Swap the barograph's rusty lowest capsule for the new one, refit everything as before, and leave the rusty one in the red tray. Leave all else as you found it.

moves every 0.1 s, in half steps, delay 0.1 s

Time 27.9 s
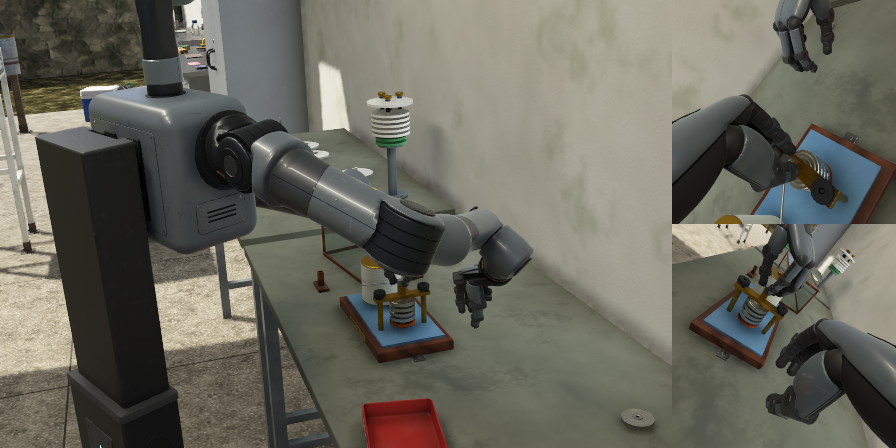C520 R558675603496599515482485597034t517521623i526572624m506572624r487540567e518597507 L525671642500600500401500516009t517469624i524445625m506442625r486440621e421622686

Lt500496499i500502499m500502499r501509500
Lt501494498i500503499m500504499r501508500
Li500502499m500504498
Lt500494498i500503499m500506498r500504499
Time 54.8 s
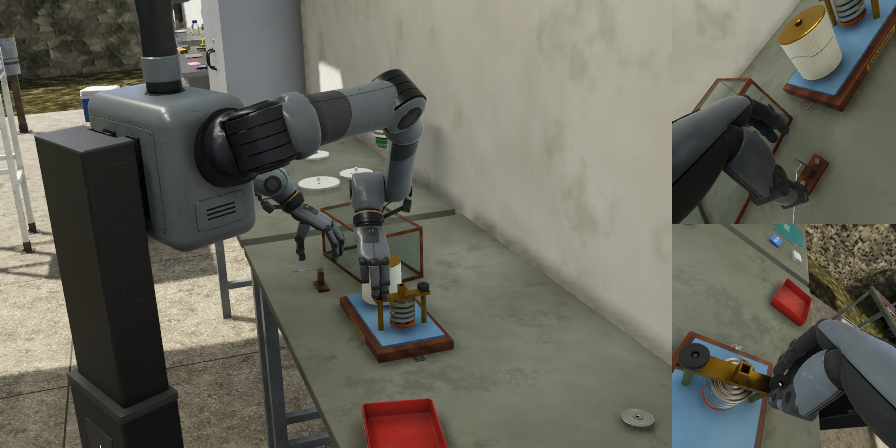C520 R514676638500600499511499401017t516527623i525560625m506560624r487542557e523568604 L478685716500600500401500516068t517496624i527411625m506411625r484412621e376602702

R501500501500390500500
R500498503500390500500
R500500503500390500500
R500500500500392500500
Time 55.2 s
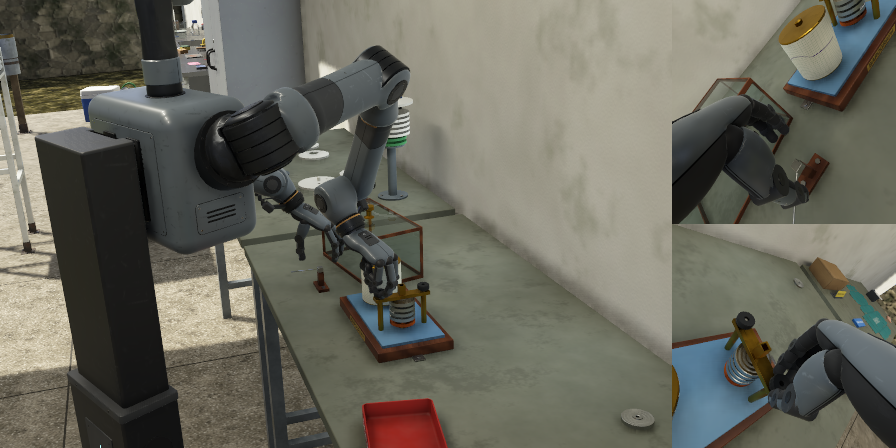C520 R514676639500600499582499442017t516527623i525560625m506560624r487542557e516558609 L478685716500600500401500516068t517496624i527411625m506411625r484412621e376602702

R500498500500390500500
R499500499500400500500e508472483
R497500500500438500500
hold
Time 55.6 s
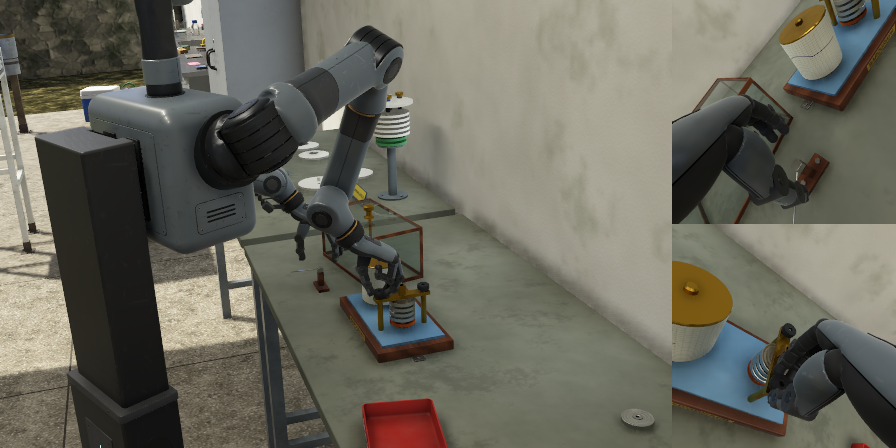C520 R515675639501600499599499515017t517527623i525560625m506559624r487542557e514549608 L478685717500600500401500516068t517496624i527411625m506411625r484412621e376602702

hold
Rt502517495i499489496m500494497r500501499
Rt501514497i499491498m500495498
R499498499t500505499i500497499m500498499r500500501
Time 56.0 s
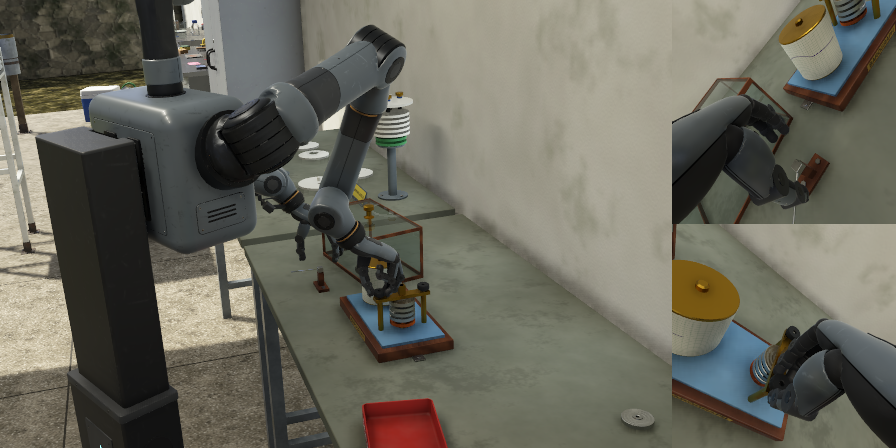C520 R514675640501600499598499519017t517527623i525560625m506560624r486543556e515548607 L478685717500600500401500516068t517496624i527411625m506411625r484412621e376602702

R500498497500506500500t500499500i500500499m500499500r500499501
R499498499500512500500t500499500i500501500m500501500
R499496499500518500500t500498500i500501500m500501500
R496490499500534500500t500498500i500502500m500502500
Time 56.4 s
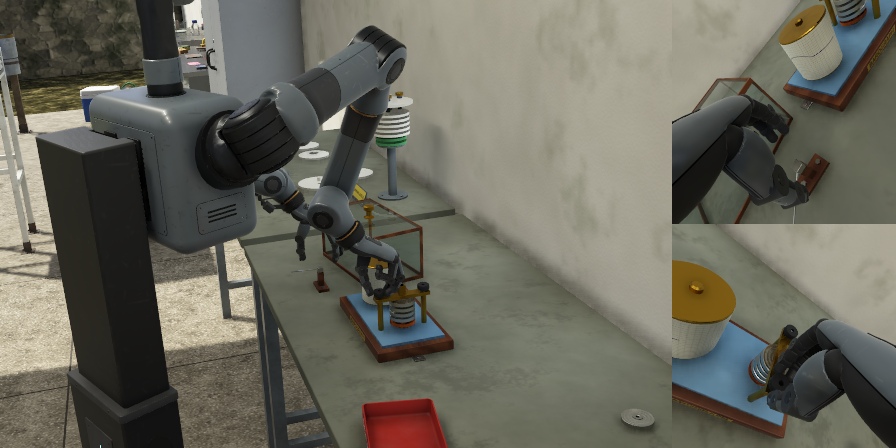C520 R514675639501600499599499513021t517525623i525563625m506562625r487542557e515549607 L479685716500600500401500516068t517496624i527411625m506411625r484412621e376602702

R497488500501552499500t500495500i501506499m500507499r500500501
R500488500501578499500t500497500i501509499m500509499r500499505
R500492500500598500500t500499500i501507499m500507499r500499505
R501496501501606501500t500502500i500503500m500503500r500499506
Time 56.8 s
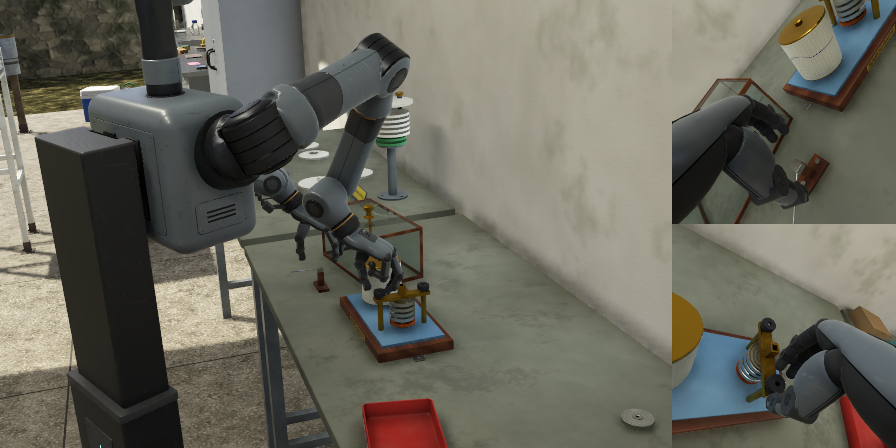C520 R514673639501600499594498465032t517521623i526570625m506570624r487541560e516552607 L478684716500600500401500516068t517496624i527411625m506411625r484412621e376602702

R503500500501608501500i500499500m500500501r500499505
R504500498499608501500
R501500499499606501500r500500502
R500500497500608500500
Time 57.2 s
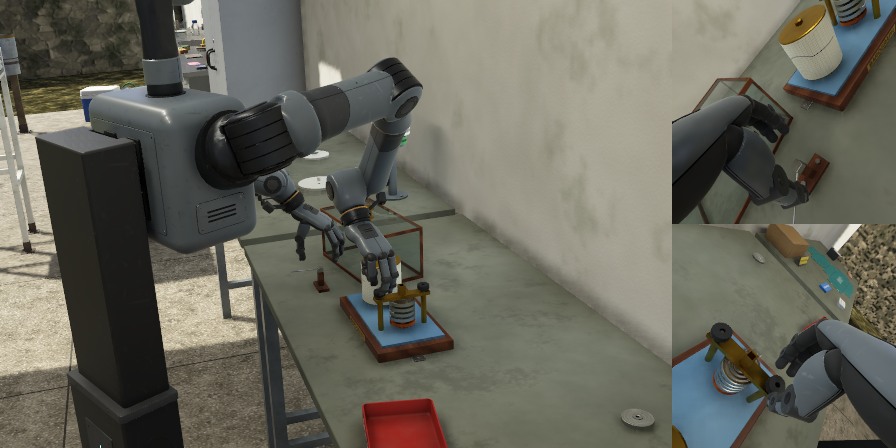C520 R514672639500600499537499407031t517523623i526570625m506571625r487540566e521563605 L479685716500600500401500516068t517496624i527411625m506411625r484412621e376602702

R500500497501608499500
R501500499501608501500
R501500499501608501500
R500502497500608500500e534514442
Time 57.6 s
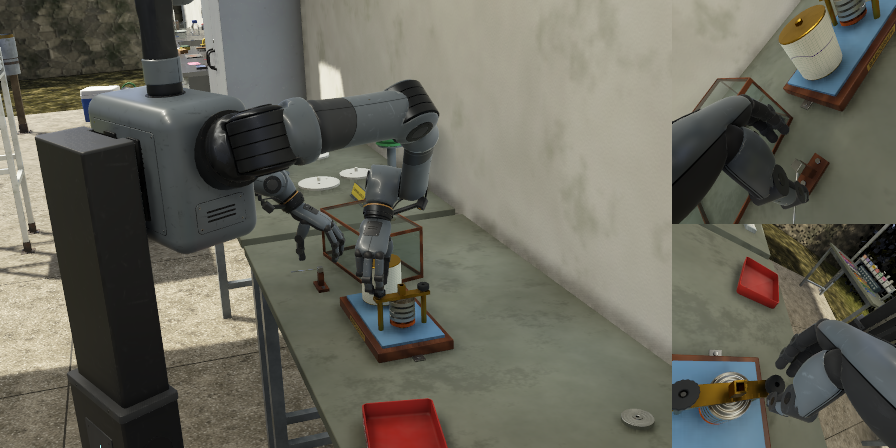C520 R514672639499600499457499410031t517523623i526570624m506571625r487540566e528572597 L478685717500600500401500516068t517496624i527411625m506411625r484412621e376602702

R500502497500610500500
R499500499503608500500
R497500497503608500500
R497500497503610500500
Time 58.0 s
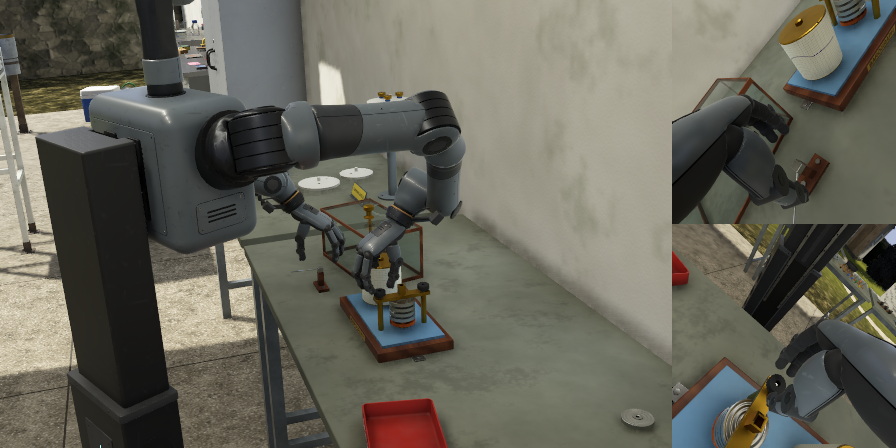C520 R514673639500600499404500472031t517523623i526570624m506571625r487540566e535574583 L479685717500600500401500516068t517496624i527411625m506411625r484412621e376602702

R497500497503608500500
R496498499503608500500e513480412 Le500502500
R496498502501608499500
R496498502501608499500
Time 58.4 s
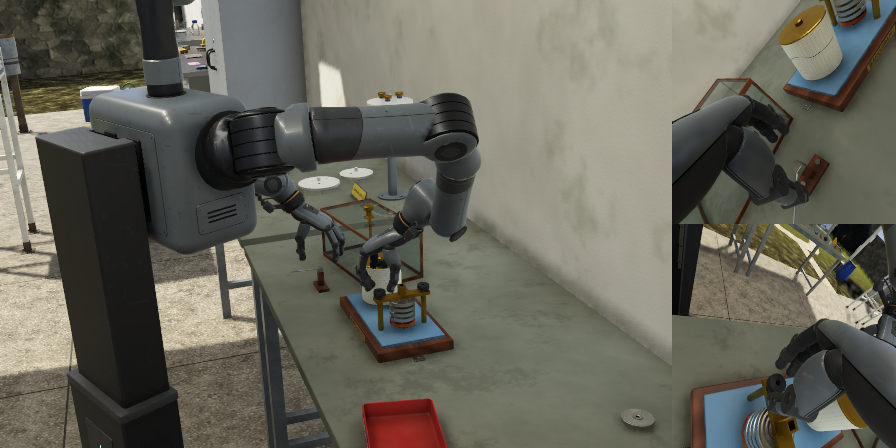C520 R514673638500600499415500552031t517523623i526570624m506571625r487540566e540572563 L479685716500600500401500516068t517496624i527411625m506411625r484412621e376602702

R496498502503608500500
R494498500503608500500
R494498503501608499500
R496496504503608497500e497480530
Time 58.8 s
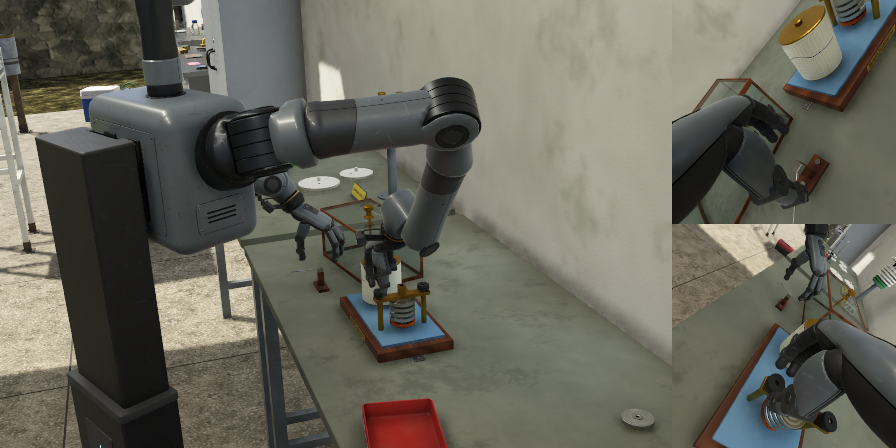C520 R514673638499600499481501598031t517523623i526570624m506571625r487540566e540564554 L479684716500600500401500516068t517496624i527411625m506411625r484412621e375602702

R499498501501606496500e503534506
R497500494500608497500e506572500
R497500494499608499500
R497498497499608499500
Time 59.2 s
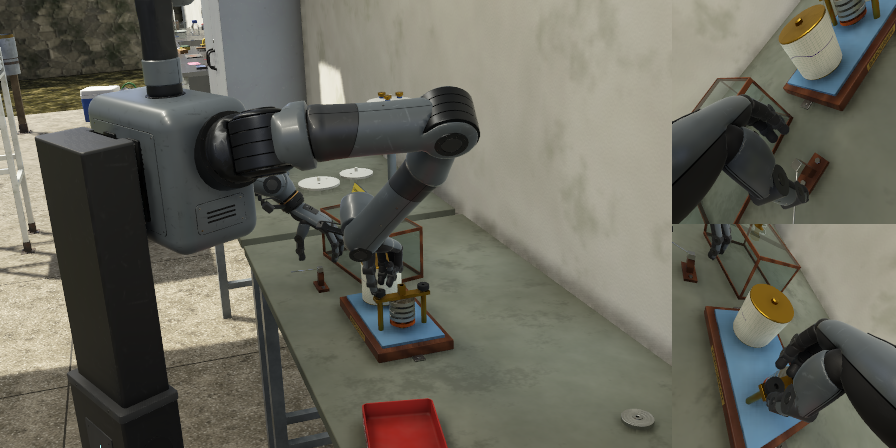C520 R514673639499600500560500580031t517523623i526570624m506571625r487540566e540569557 L478685716500600500401500516068t517496624i527411625m506411625r484412621e375602702

R496498502498608496500
R494504503498608496500e484566572
R494508503498608496500
R497510500497608497500e473558562
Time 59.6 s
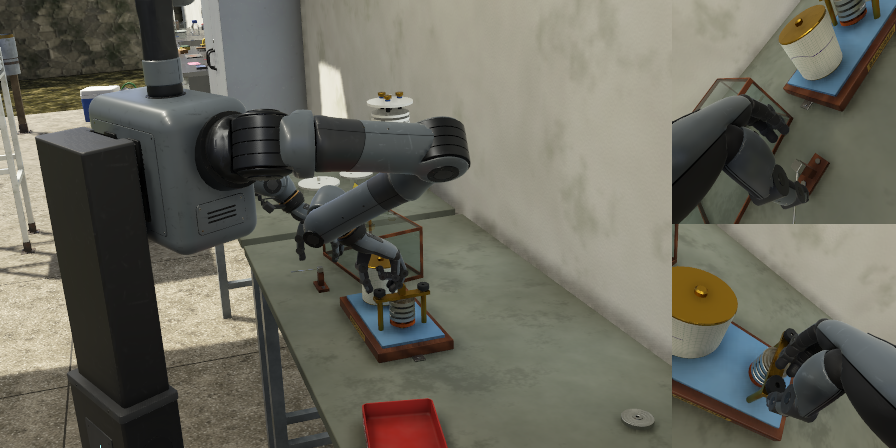C520 R514674639499600500599501510031t517523623i526570624m506571625r487540566e538583570 L478685717500600500401500516068t517496624i527411625m506411625r484412621e375602702

R497510497499602499500e473542556
R496504502500560497500
R496500502499520499500
hold
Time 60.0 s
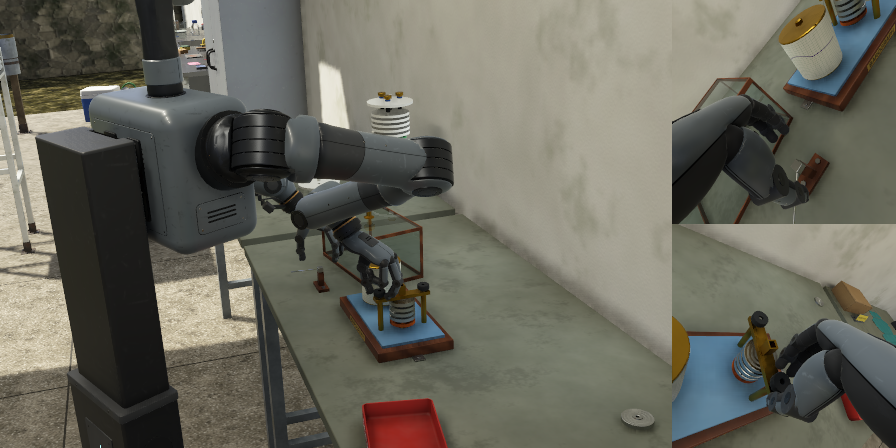C520 R514676639500600500588500453031t517523623i526570624m506571625r487540566e533592580 L479685717500600500401500516068t517496624i527411625m506411625r484412621e375602702

hold
R500498500
hold
hold
R500498503
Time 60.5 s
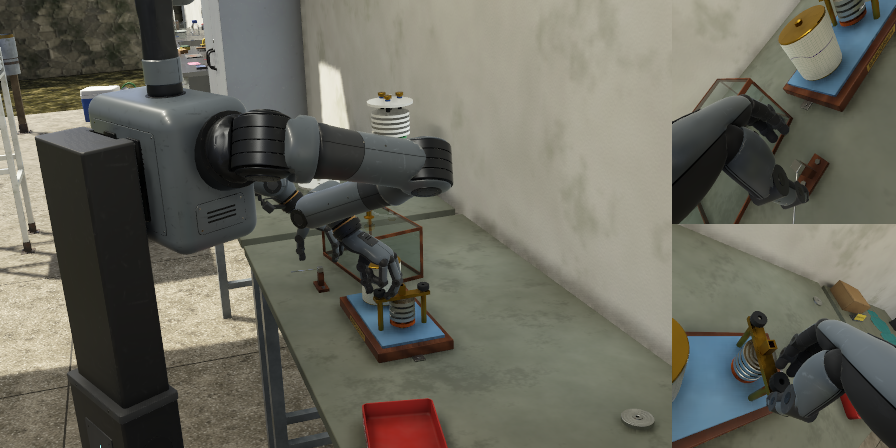C520 R514676639500600499588500453031t517523623i526570624m506571625r487540566e533592580 L479685716500600500401500516068t517496624i527411625m506411625r484412621e375602702

hold
hold
hold
R501500499t500505500i500496500m500494500
R503500497500498500500
